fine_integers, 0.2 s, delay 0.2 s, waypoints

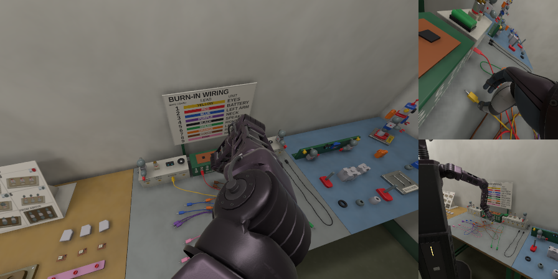R 202 -524 47, 6 -8 -99, -82 -58 0, 26, tips 12 20 104, 20 59 105, 5 59 105, -8 34 56, -18 33 50. Base. Head -60 46. Camera 90 -74 795, 35 -60 -72, -87 -50 0
20174,-52417,4741,27457,-14254,1398,2614,1244,2022,10412,2017,5887,10508,492,5906,10499,-838,3416,5601,-1784,3277,5013,0,0,0,-10457,8042

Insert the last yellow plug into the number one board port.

20848,-53182,1141,26540,-15804,1362,2604,1257,2083,10429,2015,5893,10506,490,5913,10496,-843,3417,5599,-1788,3311,4958,-13,-17,-3,-10438,8047
